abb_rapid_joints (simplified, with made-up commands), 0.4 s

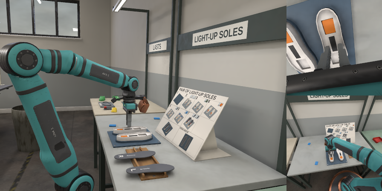R joints -9 -24 131 0 73 32, 396 51 62, 0 0 -100, 39 92 0, 19. Camera -291 -914 398, 62 77 -15, 78 -63 2
MoveAbsJ [-8.7,-23.9,130.8,-0.1,73.1,31.6], v10, fine, tool0;
g_MoveTo 19.0;

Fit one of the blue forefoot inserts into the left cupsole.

MoveAbsJ [-11.9,-15.7,121.9,-0.2,73.8,37.8], v200, fine, tool0;
g_MoveTo 46.0;
